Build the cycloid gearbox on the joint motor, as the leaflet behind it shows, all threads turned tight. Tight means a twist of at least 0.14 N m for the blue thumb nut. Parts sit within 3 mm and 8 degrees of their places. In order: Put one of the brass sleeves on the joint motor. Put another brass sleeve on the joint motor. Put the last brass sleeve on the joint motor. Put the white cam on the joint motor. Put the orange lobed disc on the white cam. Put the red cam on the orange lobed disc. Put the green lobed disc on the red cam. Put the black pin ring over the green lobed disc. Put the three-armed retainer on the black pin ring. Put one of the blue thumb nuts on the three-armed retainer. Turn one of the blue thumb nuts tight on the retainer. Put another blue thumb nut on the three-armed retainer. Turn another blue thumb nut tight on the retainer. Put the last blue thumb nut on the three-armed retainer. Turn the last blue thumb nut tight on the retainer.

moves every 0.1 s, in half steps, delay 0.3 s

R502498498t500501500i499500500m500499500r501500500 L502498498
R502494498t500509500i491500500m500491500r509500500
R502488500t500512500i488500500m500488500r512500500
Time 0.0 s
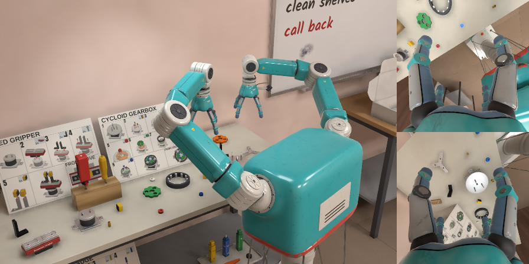C527 R548716729500600500430500428126t500427623i572500623m500572623r428500623e620674726 L499696652501600500570499571126t500573623i573500623m500427623r427500623e476657585

R500486500t500511499i489500499m500489499r511500499 L502496500
Rt500508499i490500499m500490499r510500499
R502496498t500506500i489500500m500489500r511500500
Rt500505500i488500500m500488500r512500500
Rt500505500i488500500m500488500r512500500
Rt500506500i488500500m500488500r512500500
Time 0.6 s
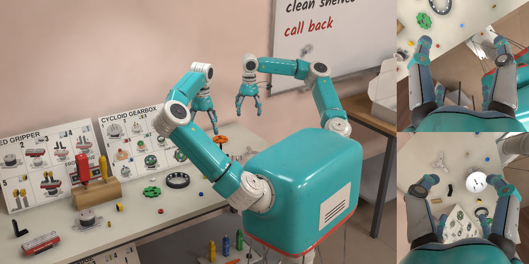C527 R548714729500600500430500428103t500441623i558500623m500558623r442500623e620673726 L499696652501600500570499571126t500573623i573500623m500427623r427500623e476657585

Rt500508500i488500500m500488500r512500500
R503494497t500509500i488500500m500488500r512500500
Rt500509500i488500500m500488500r512500500
R502496498t500511500i488500500m500488500r512500500
Rt500512500i488500500m500488500r512500500
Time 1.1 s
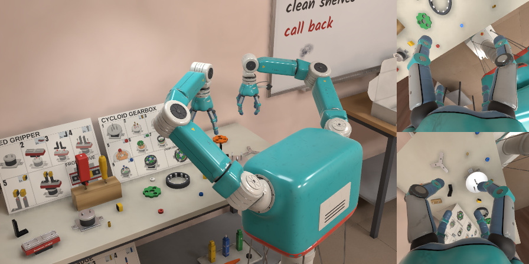C527 R548714729500600500430500428076t500451623i541500623m500541623r459500623e620673726 L499696652501600500570499571126t500573623i573500623m500427623r427500623e476657585

Rt500512500i495500500m500495500r505500500
Rt500512500i494500500m500494500r506500500
R502496498t500512500 L502496498
R502488498t500506498i487500496m500487496r513500496e498496500 L502490498e497500503
R502478498t500502500i498500500m500498500r502500500e498488500 L502480498e493496506
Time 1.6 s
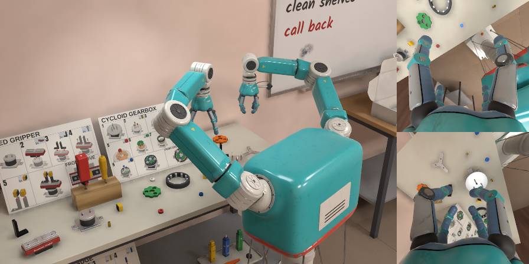C527 R548714729500600500430500428043t500468623i525500623m500525623r475500623e620673726 L499696652501600500570499571126t500573623i573500623m500427623r427500623e476657585

R502470500t500506498i492500497m500492497r508500497e498480502 L502470498e493488506
R502462500t500514494i483500491m500483491r517500491e498472500 L503462497e495478505
R502454498t500499500i501500500m500501500r499500500e498466500 L502454500e497472505
R502446498t500496503i509500504m500509504r491500504e498462498 L502446498e499468506
R502446500m500512505e498460498 L502446498e499466504
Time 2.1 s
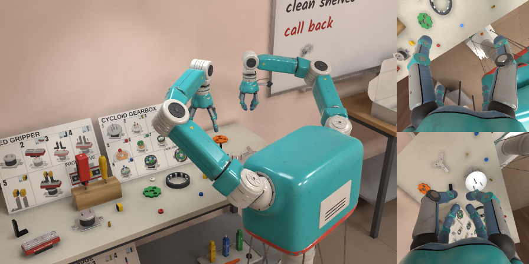C527 R549710729500600500430500428025t500479622i517500622m500517622r483500622e620671726 L499692652501600500570499571126t500573623i573500623m500427623r427500623e475655586

R502450500e498460498 L502450498e501464504
R502458498e500462500 L502458500e498466502
R502456498i501500500r499500500e498462500 L502458500e498466502
R500452498e498460498 L502454500e500462502
R502456500e498460498 L502456498e498464502
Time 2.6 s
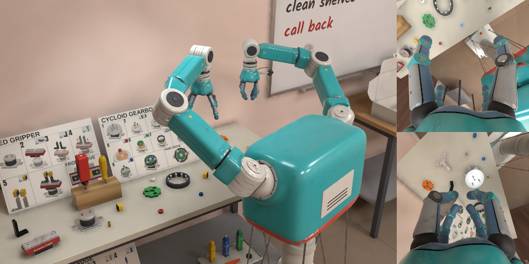C527 R549697729500600500430500428026t500480623i519500623m500519623r481500623e619660725 L499679652501600500570499571126t500573623i573500623m500427623r427500623e475646587

R502458500e500462500 L502456498e498466502
R502456498e500462500 L500456500e498464502
R502456498e498462500 L502456500e498462502
R502454498e500460500 L502454498e498462502
R502452500e498458498 L502452498e498462502
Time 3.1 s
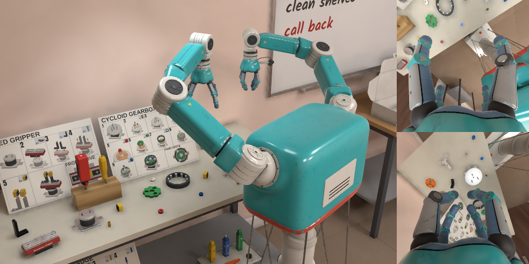C527 R549686729500600500430500428027t500480623i520500623m500520623r480500623e619650725 L499668652501600500570499571126t500573623i573500623m500427623r427500623e474637588

R502456500e500460500 L502456498e498464502
R502456498e498462500 L502456500e498464502
R502456498e498462500 L502456500e498464502
R502456500e498460500 L502456498e498462502
R502454500e498460500 L502456498e498464502
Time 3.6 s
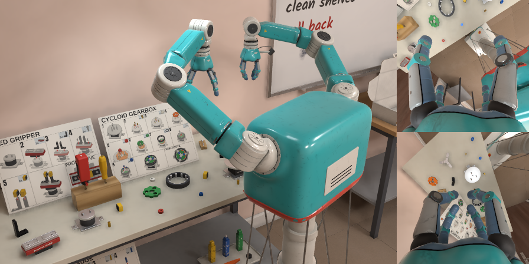C527 R549674729500600500430500428027t500480623i520500623m500520623r480500623e619639725 L499656652501600500570499571126t500573623i573500623m500427623r427500623e474627588

R502456498e498462500 L502456498e498464502
R502458498e498464500 L502458500e498464502
R502458498e498464500 L502458498e498466502
R502458498e498464500 L502458498e498468502
R502458498e498466500 L502460498e497468505
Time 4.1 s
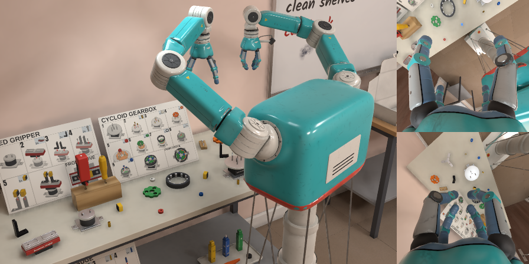C527 R549664729500600500430500428027t500480623i520500623m500520623r480500623e619628725 L499646652501600500570499571126t500573623i573500623m500427623r427500623e474617589

R502464498e498468502 L502464500e495470503
R502470500e501468504 L502470500e493472504
R502478500e498480502 L502478498e495482503
L502488498e497496503
R502496498
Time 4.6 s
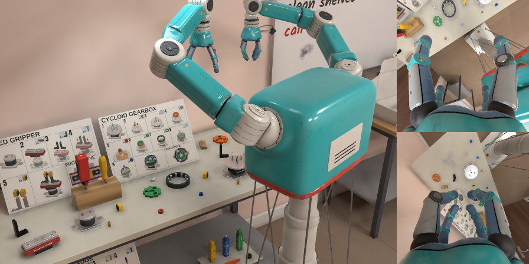C527 R549653729500600500430500428027t500480623i520500623m500520623r480500623e618619726 L499635652501600500570499571126t500573623i573500623m500427623r427500623e473608590

hold
hold
hold
B500500503
B499500511
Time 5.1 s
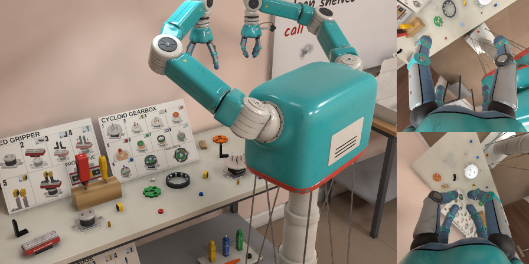C527 R548651729500600500430500428027t500480623i520500623m500520623r480500623e618616726 L499632652501600500570499571126t500573623i573500623m500427623r427500623e472606590

B497500523
R501496496 B496500535
R501494494 B496502544
L501496496 B495503553
B494504561
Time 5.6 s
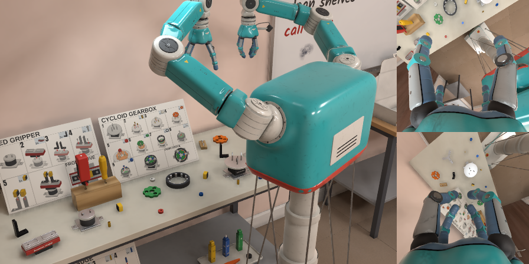C527 R545651728500600500432500426027t500480623i520500623m500520623r480500623e615616727 L498633650501600500568499573126t500573623i573500623m500427623r427500623e473606587

L498498498 B493506570
R500498498 B492508576
B492510583
B493512590
R500496498 L500498498500498500500 B493514594
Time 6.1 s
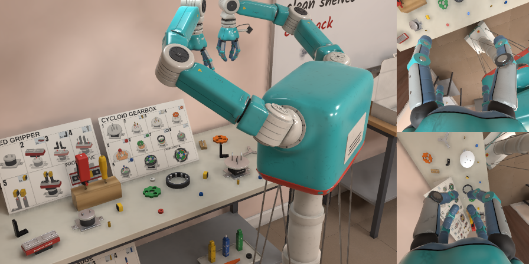C527 R523650716500600500449500414027t500480623i520500623m500520623r480500623e594616730 L493632629501600500551499586126t500573623i573500623m500427623r427500623e481606566

B493517594
B494519593
B494522588
B494524580
B495527574
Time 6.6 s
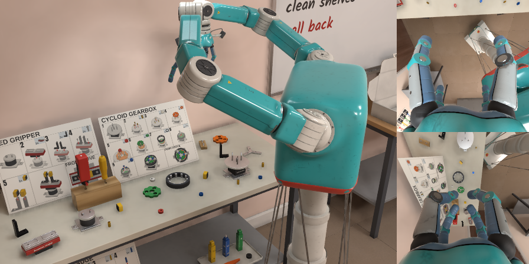C527 R497650693500600500475500403027t500480623i520500623m500520623r480500623e562616726 L493632602501600501525499597126t500573623i573500623m500427623r427500623e498606538

B496529567
B496532553
B496534539
R505498505 L503496505 B497535530
B498537519
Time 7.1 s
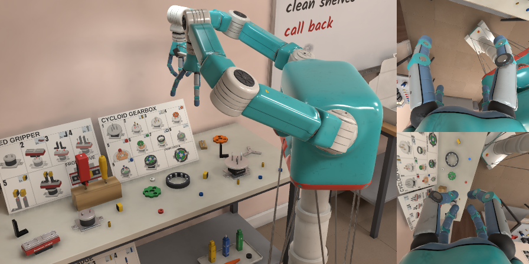C527 R478650668500600500500500400027t500480623i520500623m500520623r480500623e532616716 L497632578501600501500499600126t500573623i573500623m500427623r427500623e519606517

R502498500 L500498500500502500500
hold
hold
hold
hold
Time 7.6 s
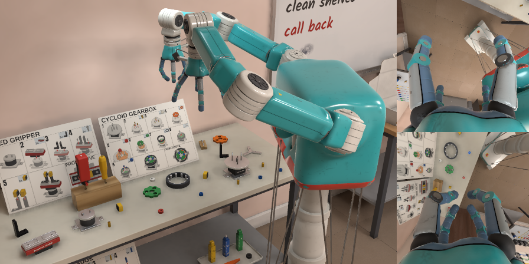C527 R472650659500600500508500400027t500480623i520500623m500520623r480500623e521616710 L498633572501600501493499600126t500573623i573500623m500427623r427500623e527606511

hold
R502496502
hold
hold
hold
